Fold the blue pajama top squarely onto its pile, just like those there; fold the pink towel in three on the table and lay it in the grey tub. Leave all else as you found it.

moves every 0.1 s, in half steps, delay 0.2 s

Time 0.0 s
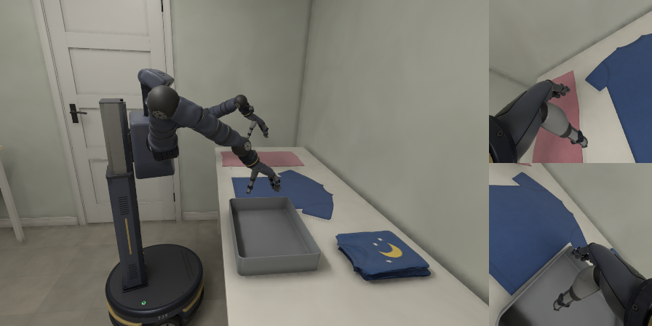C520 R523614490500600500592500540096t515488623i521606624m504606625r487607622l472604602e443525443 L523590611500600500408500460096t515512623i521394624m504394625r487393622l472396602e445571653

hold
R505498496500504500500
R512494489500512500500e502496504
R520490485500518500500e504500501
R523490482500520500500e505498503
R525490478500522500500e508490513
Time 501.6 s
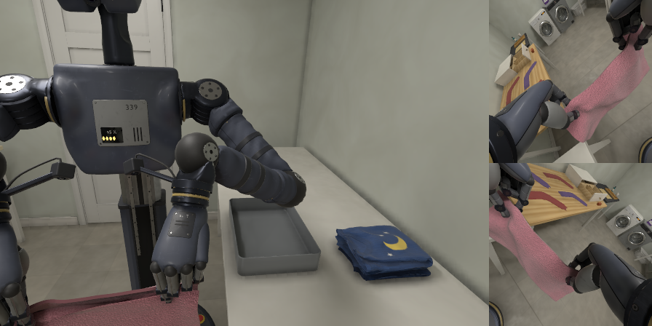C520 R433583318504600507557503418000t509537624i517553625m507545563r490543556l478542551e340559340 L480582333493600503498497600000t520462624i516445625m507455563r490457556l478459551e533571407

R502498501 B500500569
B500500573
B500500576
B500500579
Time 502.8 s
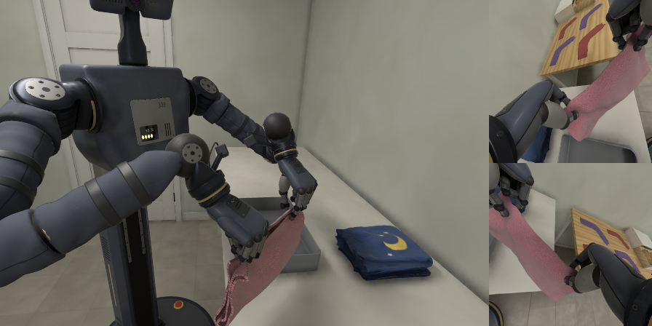C520 R510583358499600508597503474000t512536624i517554626m507545563r490543556l478542551e425559314 L535582399493600498434497575000t518461624i516445625m507455563r490457556l478459551e529571490

B500500583
Ri506469483 B500500580
B500500577
Rt506532485 B500500573
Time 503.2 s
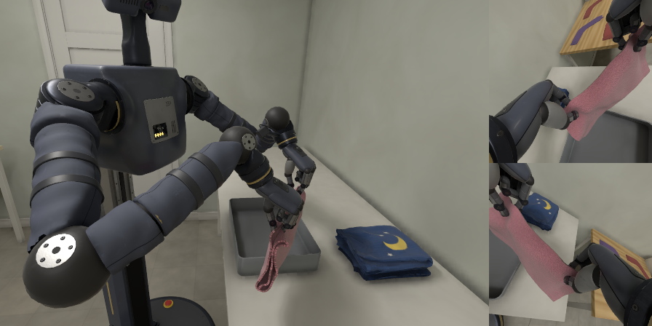C520 R528583383497600507600503499000t513536624i517554626m507545563r490543556l478542551e456559320 L542582430493600496418497557000t517461624i516445625m507455563r490457556l478459551e513571516

B500500569
B500500565
B500500560
B500500555
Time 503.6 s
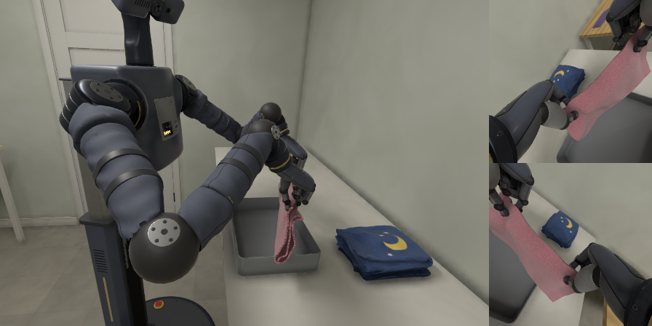C520 R538583408496600506598503520000t514536624i516554626m507545563r490543556l478542551e481559331 L542582456494600495408497539000t517461624i516445625m507455563r490457556l478459551e496571534

L500500497 B500500549
R500500497 B500500544
B500500537
R500498497 B500500531
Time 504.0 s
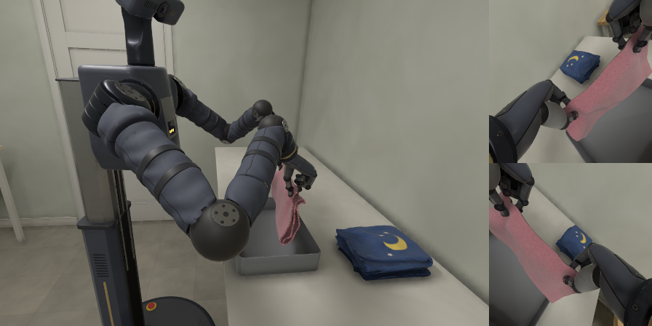C520 R541583426495600505594503534000t515536625i516554626m507545563r490543556l478542551e497559341 L539583474495600494403497525000t516461624i516445625m507455563r490457556l478459551e481571545

B500500524
B500500518
R500500497 L501498498 B500500511
hold
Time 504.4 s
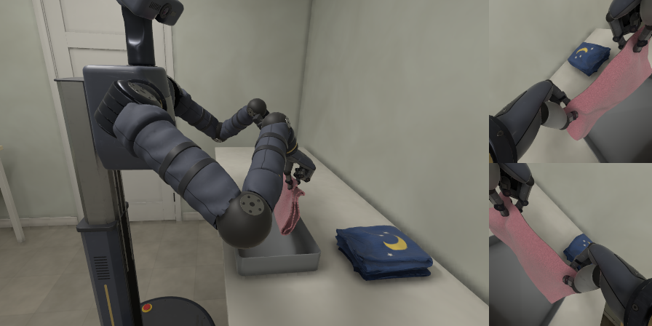C520 R542583435494600505591503541000t515536625i516554626m507545563r490543556l478542551e504559348 L536583483496600494402497517000t516461624i516445625m507455563r490457556l478459551e473571549

hold
B500500500
hold
hold
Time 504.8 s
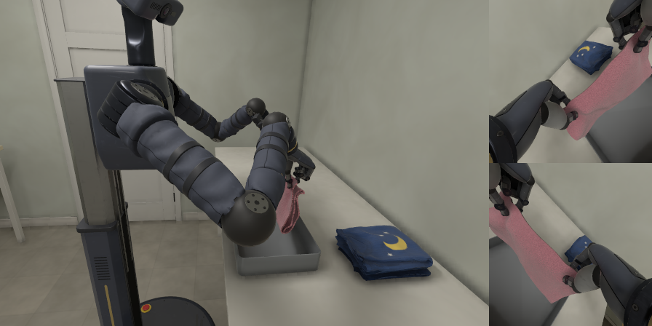C520 R542583436494600505591503542000t515536625i516554626m507545563r490543556l478542551e505559348 L536582484496600494401497516000t516461624i516445625m507455563r490457556l478459551e473571550

hold
hold
hold
hold
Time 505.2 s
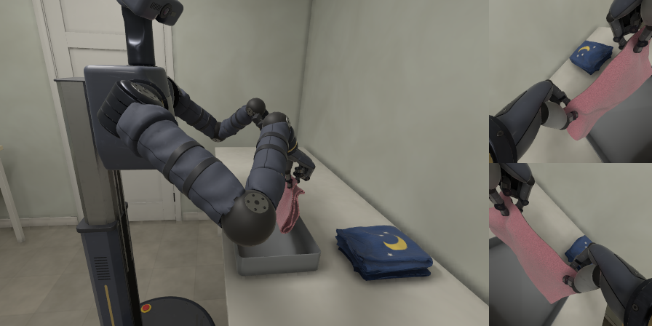C520 R542583436494600505591503542000t515536625i516554626m507545563r490543556l478542551e505559348 L536582484496600494401497516000t516461624i516445625m507455563r490457556l478459551e473571550

hold
R486500495499500502500 L486500495
R472502491 L472502491500500503500
R461504485498500503500 L462506488501500506500
R460506484 L458508487
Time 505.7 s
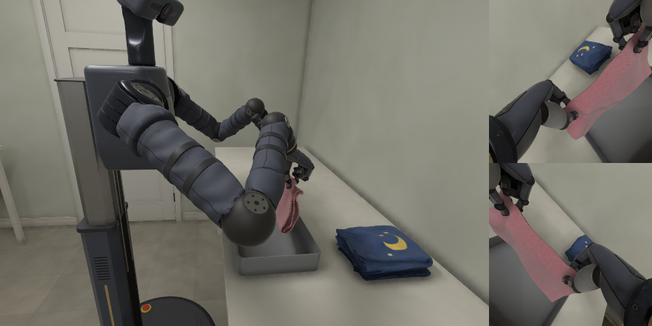C520 R540583435494600505591504542000t515536625i516554626m507545563r490543556l478542551e504559347 L533583483495600494401496516000t516461624i516445625m507455563r490457556l478459551e472571550

R457510485498500506500 L456510486499500504500
R456514486498500506500 L456514486501500506500
R454516485497500505500 L456518486503500507500
R454520485497500505500 L453520487501500508500
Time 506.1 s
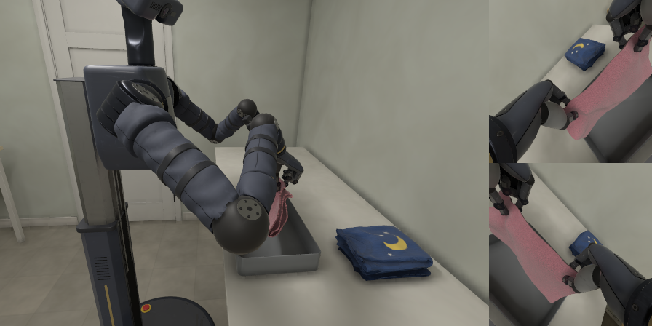C520 R531585432490599504591507542000t515536625i516554626m507545563r490543556l478542551e501560344 L524585480492600494402493516000t516461624i516445625m507455563r490457556l478459551e470574550

R451526486497500508500 L451524486500500507500
R450530487497500508500 L452530488500500507500
R456534489495500507500 L458536490503502507500i506530484
R466538493497500505500 L464538492503500507500
